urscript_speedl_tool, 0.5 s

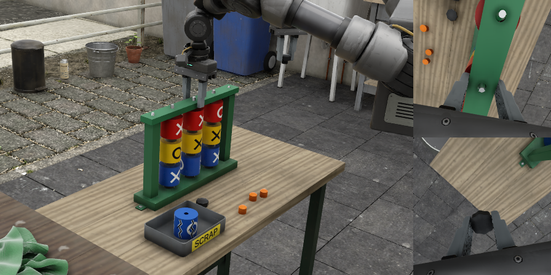R 276 455 1789, 0 100 0, -94 0 -35, 29. L -3 528 1524, 0 100 0, -79 0 61, 40. Base. Camera 783, 2 38 92, 100 -6 0

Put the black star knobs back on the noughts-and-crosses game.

speedl(in_tool([0.000, 0.000, 0.000, 0.00, 0.00, 0.00]), a=5) # right
rq_move(213) # right
speedl(in_tool([0.000, 0.001, 0.006, 0.00, 0.01, 0.01]), a=5) # left
rq_move(112) # left
set_base([0.000, 0.000, 0.000])
